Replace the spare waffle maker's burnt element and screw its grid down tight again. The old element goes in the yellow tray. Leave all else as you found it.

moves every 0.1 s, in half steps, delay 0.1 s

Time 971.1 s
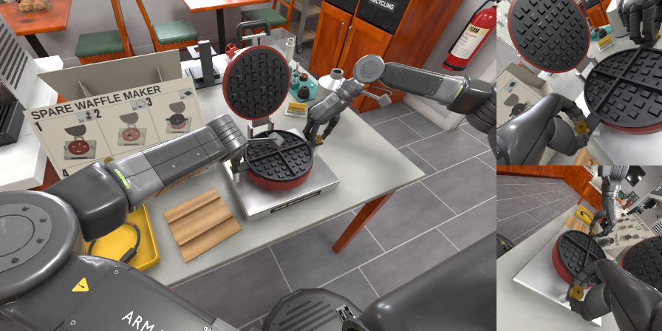C551 R554625383500600500406500465020t515530624i524564625m506565625r490540563l479539557e644581359 L490625356500600500505500400020t515471624i524437625m506436625r490459564l479461557e446556269

R501496498500538500500t502525491i498488496m500488495r500500497 L501498498500538500500r500500497
R501496498502564501500r500500497l501501498 L501498498501564498500l500500498
R499496498502576501500t503519494i498491497m500491497r500500497l500500498 L501498498501576498500t500479493i498511496m499511495r500500497l500500498
R499496498502576501500t506520493i498491497m500490496l500500498 L503498497502578499500t498476492i498513495m499512495l500500498e482560497
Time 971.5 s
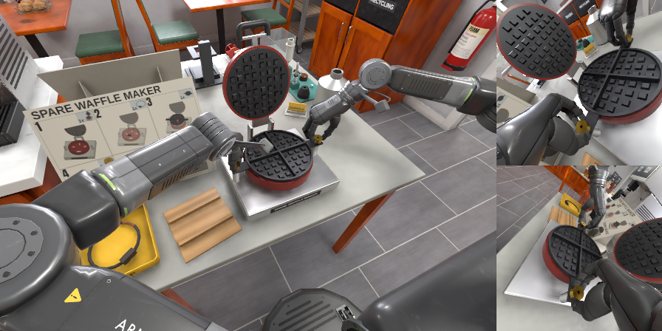C551 R554625383501600500400501494019t511530624i524563625m506565625r490540560l479540554e648579358 L489625356500600499477499403019t520471624i524436626m506437625r490460561l479460555e444559267

R500496500499576502500t509523492i498490497m500488495r500501497l500500498 L505498497502578501500t495474490i497516494m500513494r500499497l500499498e485580510
R500496500499582502500t511526491i498489497m500487495l500501498 L503498497500584500500t493474490m501512495l500499498e492590523
R500498500500586500500t512527490i497488496m499485494e493494502 L499498498500586500500t492475490i498513496
R502496501502566501500t513527490r499501499 L501498496501568498500t489476490r499499498l500499499
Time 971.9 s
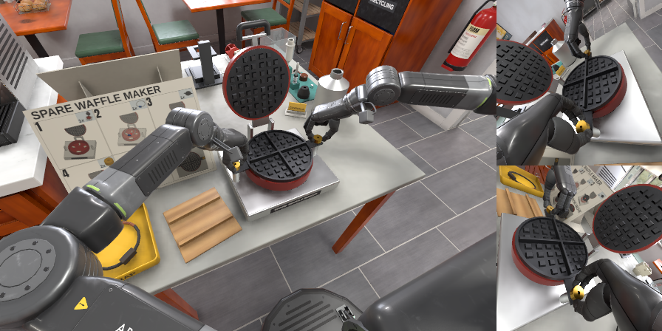C551 R553625382500600500411500545018t508531623i525562625m507566625r491540557l479540552e652574355 L490625356500600500431500428017t525469624i523436625m505438625r490459558l479459552e441572268

R502496501502536501500t515527490l500501499 Lt486476491i498515495l500499499
Rt516527490m500489495r499502499
Lt486475490r500499499
Rt517527489i497487495
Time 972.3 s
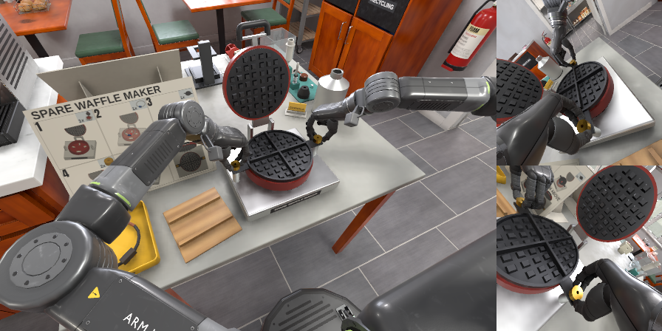C551 R553625383500600501423500564017t507531623i524563625m506563624r490542556l478541551e651575356 L489625356501600501417501444018t523470624i523435625m505439625r490458556l478458551e442577271

Rt512518495i498491497m500493497 Lt494483495i499511497m500507497
Rt503504499i500498499m500498499 Lt498496499i500503499m500502499
Rt500499500i500501500m499500500r500499500 Lt501500500i500499500m500499500r500501500
Rt500498500i500501500m499501500 L503498495t501501500i500498500m500498500
R501496496t501498500i500502500m500501500 L503498495t500502500i500498500m500498500
